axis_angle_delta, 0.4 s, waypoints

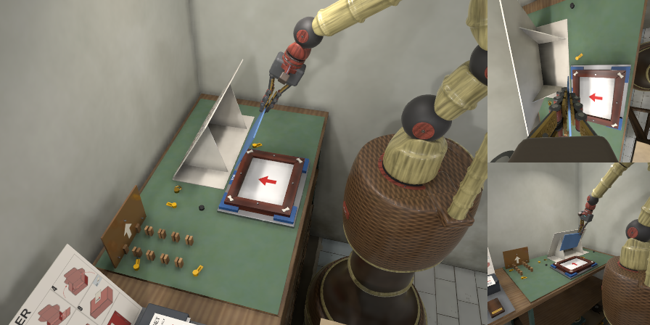R 450 -202 275, 39 -11 -91, -86 31 -41, 3. Base. Camera 576 845 1035, -3 -72 -69, -100 7 -3

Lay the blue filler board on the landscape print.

position: -1.2 3.0 -7.1; rotation: 0.62 -0.32 0.72 0.7; gripper: 0.0
base: 0.0 0.0 0.0
